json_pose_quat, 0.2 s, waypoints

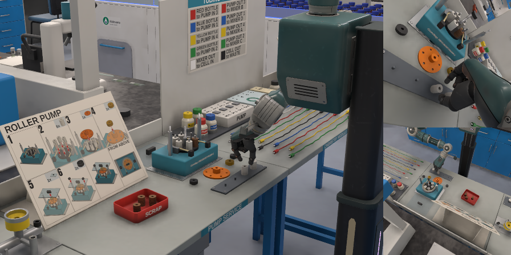R 332 -128 59, -3 -23 -97, 99 -14 0, 15, tips 15 26 124, 15 68 126, 6 44 74, -10 40 66, -22 39 60. Base. Camera -528 1342 768, 56 -76 -33, -81 -59 0
{"arm": {"position": [0.332, -0.128, 0.059], "rotation": [0.075, 0.749, 0.652, -0.088], "gripper": 0.015, "thumb": [0.015, 0.026, 0.124], "index": [0.015, 0.068, 0.126], "middle": [0.006, 0.044, 0.074], "ring": [-0.010, 0.040, 0.066], "little": [-0.022, 0.039, 0.060]}, "base": [0.000, 0.000, 0.000]}

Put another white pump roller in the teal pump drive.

{"arm": {"position": [0.333, -0.128, 0.051], "index": [0.015, 0.067, 0.126], "middle": [0.006, 0.044, 0.075], "little": [-0.021, 0.039, 0.060]}}
